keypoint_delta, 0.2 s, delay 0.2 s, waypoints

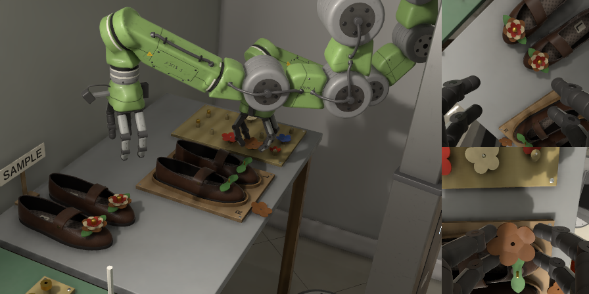R 141 797 1413, 0 100 0, 91 0 -42, 39, tips 18 -27 146, 18 28 146, -18 28 147, -18 -27 146. L -167 643 1108, 0 100 0, -41 0 91, 77, tips 18 47 147, 18 -47 147, -18 -47 147, -18 47 147. Base. Camera 883, 3 50 86, 100 -6 0

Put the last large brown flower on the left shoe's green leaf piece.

R495501488504499498495499501t500501500i500499500m500500500r500500501 L500500500499500506502500497t500501500i500500500m500499500r500500500 B500500500
